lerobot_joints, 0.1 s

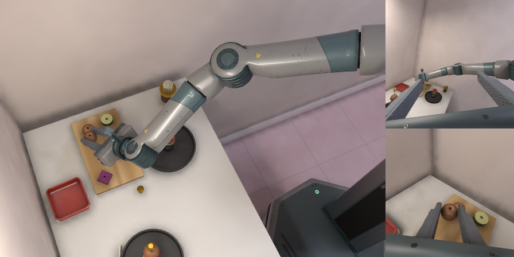R joints 64 39 -91 52 24 -66 -73, 778 -629 81, 34 -73 -59, -91 -42 0, 39. L joints 29 34 1 139 -74 68 9, 429 95 524, 12 -99 -7, -91 -14 38, 128. Torso joints 893. Camera 859 -3 1285, -28 -37 -89, -86 50 6
{"right_j1.pos": 63.5, "right_j2.pos": 38.8, "right_j3.pos": -91.1, "right_j4.pos": 51.7, "right_j5.pos": 24.1, "right_j6.pos": -66.5, "right_j7.pos": -72.7, "right_grip.pos": 31, "left_j1.pos": 29.3, "left_j2.pos": 33.9, "left_j3.pos": 0.7, "left_j4.pos": 139.0, "left_j5.pos": -74.4, "left_j6.pos": 67.6, "left_j7.pos": 9.0, "left_grip.pos": 100, "t1.pos": 893.3}

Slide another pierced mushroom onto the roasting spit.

{"right_j1.pos": 65.9, "right_j2.pos": 49.3, "right_j3.pos": -91.9, "right_j4.pos": 73.7, "right_j5.pos": 22.2, "right_j6.pos": -72.7, "right_j7.pos": -72.5, "right_grip.pos": 29, "left_j1.pos": 29.4, "left_j2.pos": 33.9, "left_j3.pos": 0.7, "left_j4.pos": 139.0, "left_j5.pos": -74.4, "left_j6.pos": 67.6, "left_j7.pos": 9.0, "left_grip.pos": 100, "t1.pos": 893.2}
